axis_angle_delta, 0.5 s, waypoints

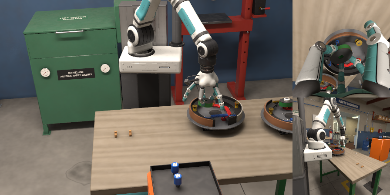R 444 338 154, 1 0 -100, -92 39 -1, 41, tips 0 -28 146, 90 -29 144, 17 24 146, -17 24 146, -89 -30 145. Base. Camera 1966 267 1006, -87 -11 -48, -11 99 -4

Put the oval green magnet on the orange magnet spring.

position: -13.6 3.9 -0.8; rotation: 0.01 0.00 1.00 33.7; gripper: 2.7; thumb: 0.0 1.7 -0.8; index: -0.1 0.0 0.0; middle: -0.8 -1.4 -0.7; ring: 0.7 -1.5 -0.7; little: 0.1 0.1 0.0
